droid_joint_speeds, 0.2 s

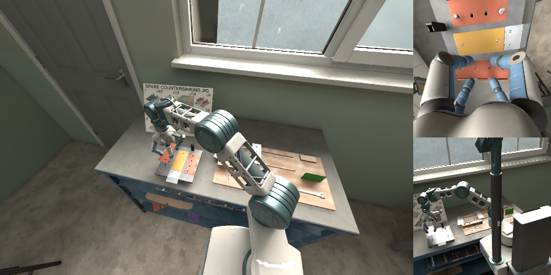R joints -10 -55 48 61 -1 72 -63, 434 482 102, -1 -1 -100, -62 78 0, 57, tips 0 -38 157, 37 0 157, 0 38 157, -39 0 157. Torso joints 577. Base. Camera 16 183 728, 65 16 -74, 24 -97 0

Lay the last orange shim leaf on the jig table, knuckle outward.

[-0.08, 0.03, 0.19, -0.07, 0.02, -0.16, -0.33, 0.74, 0.000, 0.000, 0.000, 0.000, 0.000, 0.000, 0.000, 0.000, 0.000, 0.000, 0.000, 0.000, 0.000, 0.000, 0.000, 0.00]
